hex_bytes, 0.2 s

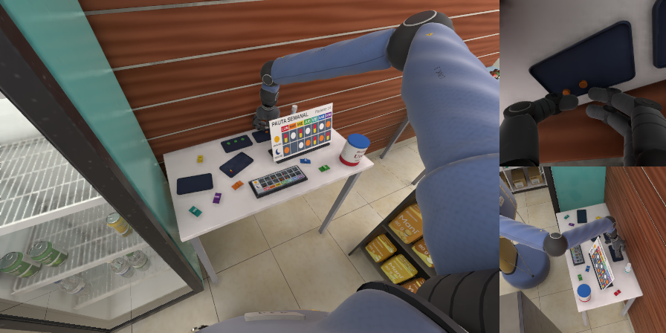R 91 662 887, 4 93 37, -99 0 11, 13, tips 0 -18 158, 15 17 160, -15 17 160. Base. Camera 685, 0 74 67, 100 0 0

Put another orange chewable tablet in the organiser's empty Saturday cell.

8237EC833800800800EA9800800800800800800800800800800800800
